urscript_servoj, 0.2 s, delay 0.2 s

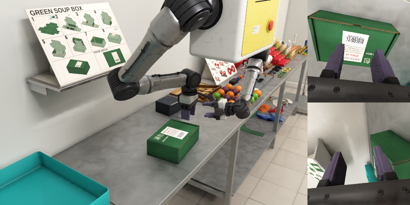R joints 14 50 -107 101 -80 -82 39, 221 -243 157, 96 19 -21, -21 -4 -98, 50. L joints 44 7 -106 108 40 -87 120, 212 -61 197, 0 0 -100, -19 98 0, 49. Torso joints 687. Base. Camera -442 942 763, 60 -70 -39, -76 -65 0
servoj([0.2451, 0.8678, -1.8676, 1.7694, -1.3942, -1.4224, 0.6800]) # right
rq_move(118) # right
servoj([0.7756, 0.1300, -1.8527, 1.8834, 0.7038, -1.5214, 2.0898]) # left
rq_move(122) # left
set_torso([0.687])
set_base([0.000, 0.000, 0.0000])

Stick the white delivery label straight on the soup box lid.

servoj([0.2449, 0.8670, -1.8676, 1.7691, -1.3943, -1.4223, 0.6802]) # right
servoj([0.7752, 0.1320, -1.8527, 1.8843, 0.7033, -1.5174, 2.0862]) # left
rq_move(39) # left
